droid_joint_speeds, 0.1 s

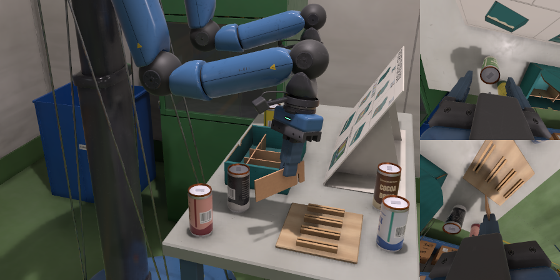R joints 0 10 97 -12 -111 -56, 472 -260 993, -9 -19 -98, 78 -62 5, 2. L joints 9 -1 108 0 -107 -9, 422 268 980, 0 0 -100, 0 -100 0, 76. Torso joints 845. Base. Camera 626 -1092 1447, -33 85 -42, 94 35 -2

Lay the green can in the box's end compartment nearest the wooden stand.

[-0.10, -0.29, 0.42, -0.04, -0.01, -0.61, 1.00, 0.00, 0.00, 0.00, 0.00, 0.00, 0.00, 0.19, 0.000, 0.000, 0.000, 0.00]
